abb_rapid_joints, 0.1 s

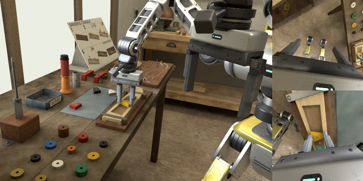R joints 2 128 -32 126 -69 48 -21, 275 -422 53, 0 0 -100, 60 -80 0, 38. L joints 126 20 -96 88 -57 97 -111, 401 43 277, 0 0 -100, 0 -100 0, 110. Torso joints 301. Camera 752 280 439, -55 -74 -37, -82 57 7
T_ROB_R: MoveAbsJ [2.2,128.1,-32.0,126.2,-68.6,47.6,-20.8], vmax, fine, tool0;
T_ROB_R: g_MoveTo 37.6;
T_ROB_L: MoveAbsJ [125.7,19.5,-96.1,88.5,-56.6,97.0,-110.8], vmax, fine, tool0;
T_ROB_L: g_MoveTo 110.0;
Set_torso [300.6];

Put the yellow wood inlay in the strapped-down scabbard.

T_ROB_R: MoveAbsJ [2.3,128.1,-32.6,126.3,-68.9,47.2,-20.9], vmax, fine, tool0;
T_ROB_R: g_MoveTo 27.6;
